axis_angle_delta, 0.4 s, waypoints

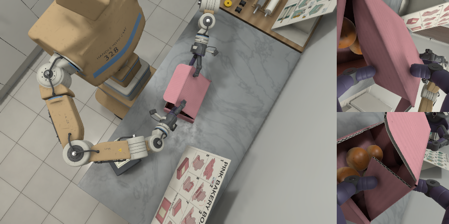R 459 -69 139, -3 91 -42, 27 41 87, 38, tips 0 -28 129, 0 27 130. L 436 66 138, 28 -86 -42, 40 -30 87, 44, tips 0 30 130, 0 -31 131. Base. Camera 533 -279 1068, -10 16 -98, 84 55 0

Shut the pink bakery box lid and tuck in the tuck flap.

right position: 0.0 0.1 -0.1; rotation: -0.25 0.05 0.97 0.3; gripper: 3.4; thumb: 0.0 0.1 0.1; index: 0.0 -0.3 0.0
left position: 0.0 0.0 0.0; rotation: -0.61 -0.24 -0.76 0.1; gripper: 4.7; thumb: 0.0 0.3 0.2; index: 0.0 -0.3 0.4
base: 0.0 0.0 0.0
